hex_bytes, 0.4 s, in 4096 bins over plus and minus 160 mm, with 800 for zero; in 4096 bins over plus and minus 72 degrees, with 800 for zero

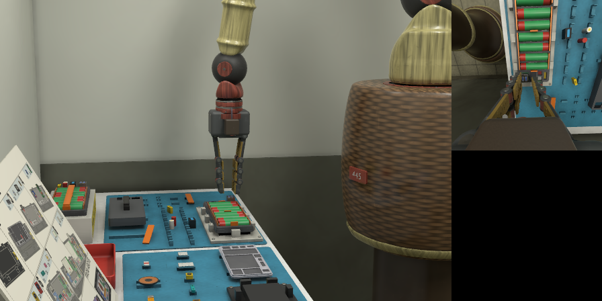R 7 375 1561, -1 100 0, -99 0 -17, 23. Base. Camera 1270, 0 18 98, 100 0 0

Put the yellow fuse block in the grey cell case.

711C7682580780F694E7D800800800
